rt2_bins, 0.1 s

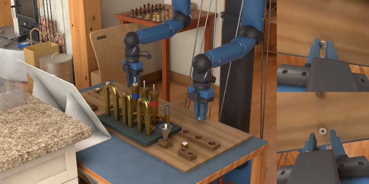R 373 -221 54, 0 0 -100, -1 -100 0, 35. L 394 220 48, 1 0 -100, 1 -100 0, 18. Base. Camera 1668 1336 829, -60 -71 -37, -75 66 -3

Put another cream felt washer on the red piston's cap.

0 128 128 128 128 128 128 161 136 122 145 128 128 128 219 128 128 128
